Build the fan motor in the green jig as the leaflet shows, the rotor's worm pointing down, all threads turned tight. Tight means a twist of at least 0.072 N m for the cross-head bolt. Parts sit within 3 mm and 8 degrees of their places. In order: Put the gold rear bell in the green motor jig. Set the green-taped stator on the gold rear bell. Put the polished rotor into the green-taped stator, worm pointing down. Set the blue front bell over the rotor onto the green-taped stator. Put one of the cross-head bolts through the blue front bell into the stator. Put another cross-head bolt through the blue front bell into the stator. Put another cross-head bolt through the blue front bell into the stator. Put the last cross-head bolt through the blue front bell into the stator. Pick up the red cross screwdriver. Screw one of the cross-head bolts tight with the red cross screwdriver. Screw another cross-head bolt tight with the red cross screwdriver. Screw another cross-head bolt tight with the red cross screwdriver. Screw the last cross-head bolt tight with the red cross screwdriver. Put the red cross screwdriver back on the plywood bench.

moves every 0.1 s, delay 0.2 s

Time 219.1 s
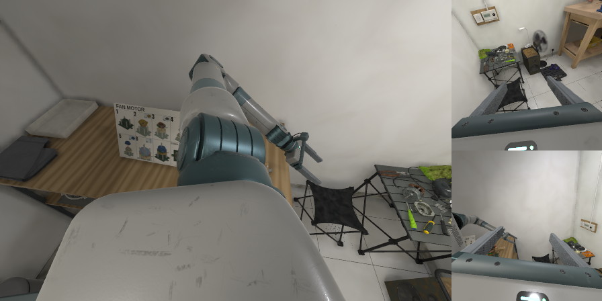C550 R611555167524507597593527475128e559627105 L605663353577557470464500407110e487575394 E583550

L477505526500480499500e451532480
L469508535500472499500
L462509545500465499500
L457509551500461499500
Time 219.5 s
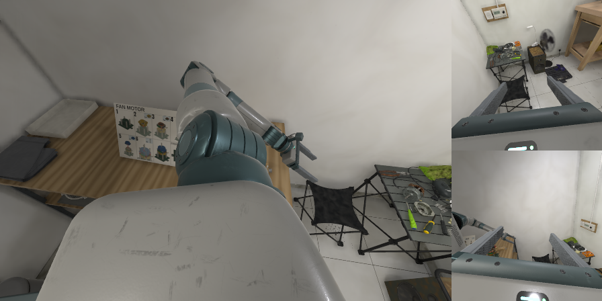C550 R611555167524507597593527475128e559627105 L600664358581556482478500402110e473584389 E583550

L453510554501458499500
L451510555501457499500e441568430
L448509555501456499500e451567427
L445508556501456499500e463562427
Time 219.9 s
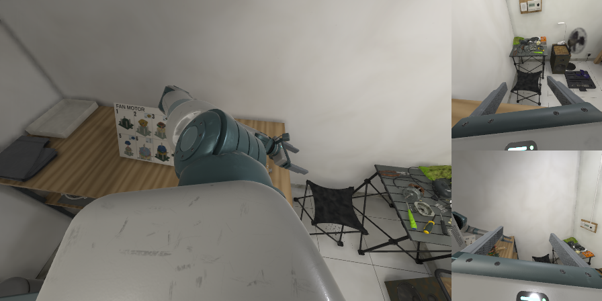C550 R611554167524507597593527475128e560627105 L590667371582556510512500401110e458596378 E583550

L440507558501456499500e473555431
L436505560501457499500e482548437
L430504562500457499500e489542444
L426502563500457499500e495536451
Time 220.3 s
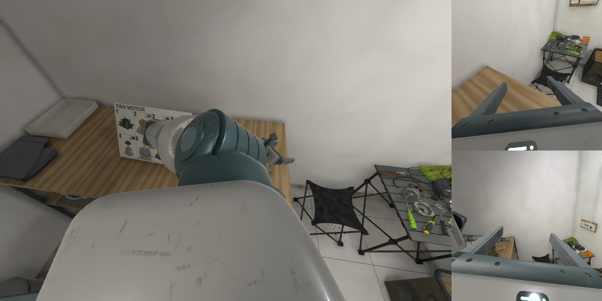C550 R611555167524507597593527475128e560627105 L572670391568555549558501419110e443618353 E583550

L421500563500457500500e500531459
L418499562500457500500
L414497560500458500500
L412497557501459500500
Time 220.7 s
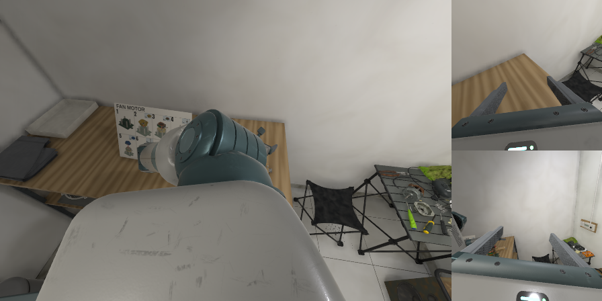C550 R611555167524507597593527475128e560627105 L550671410540555573587500451110e441627339 E583550

L411496554501459500500
L410496551501459500500e516517493
L408496547501459500500e520516498
L407497544501458500500e523515503
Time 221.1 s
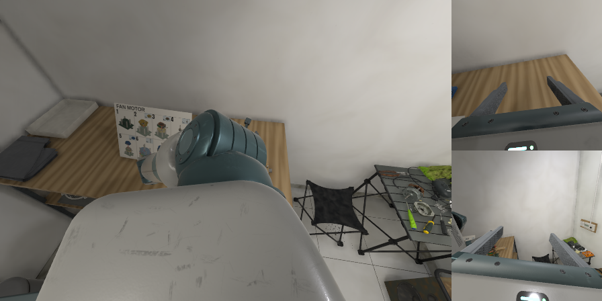C550 R611555167524507597593527475128e560627105 L527670426511555583599500487110e442631335 E583550

L406497541501458500500e525512509
L405499538501457500500e528509515
L405500535501457500500e530506521
L406503532501457500500
